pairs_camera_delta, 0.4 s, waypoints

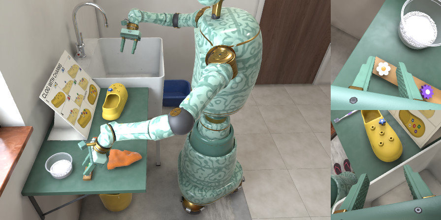R -219 -341 1534, -21 98 -1, -95 -21 23, 60. L -324 239 1093, -57 73 38, -31 -62 72, 38. Base. Camera 939, 0 -77 -64

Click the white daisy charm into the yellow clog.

R: position x=+0 y=+0 z=+0 | L: position x=+0 y=+16 z=+15 rotation rx=+0.0 ry=+0.1 rz=+0.0 grip=-3
